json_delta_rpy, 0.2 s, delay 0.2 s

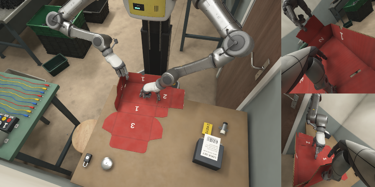R 457 -61 990, 15 21 -97, 56 79 25, 35, tips 13 16 134, 16 86 135, 7 47 80, -11 43 72. L 493 104 865, 15 -1 -99, -9 100 -2, 73, tips 9 11 132, 17 -109 135, 7 -47 80, -11 -43 72. Base. Camera 1036 279 1808, -49 -21 -84, -28 96 -7

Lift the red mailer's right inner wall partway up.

{"right": {"position": {"x": 2.8, "y": -11.5, "z": 18.7}, "rotation": {"roll": -2.0, "pitch": 0.9, "yaw": 3.5}, "grip": 0.32, "index": {"index_x": 0.0, "index_y": -4.0, "index_z": 0.0}}, "left": {"grip": 0.56, "index": {"index_x": -0.9, "index_y": 0.6, "index_z": 0.6}}}
